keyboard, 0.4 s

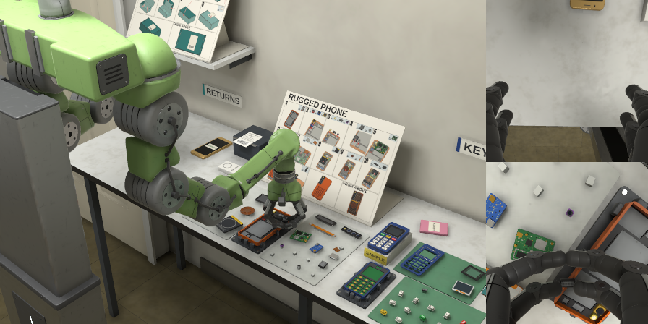R 85 1043 1428, 1 100 -6, -99 2 11, 0, tips 18 -7 130, 18 6 130, -18 14 131, -18 -13 131. L -315 913 1819, 0 100 0, 75 0 -66, 126, tips 18 74 147, 18 -74 147, -18 -74 147, -18 74 147. Base. Camera 1077, -2 50 86, 100 3 0

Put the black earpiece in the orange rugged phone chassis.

R> a14 f4 w46 i4 e26 j1
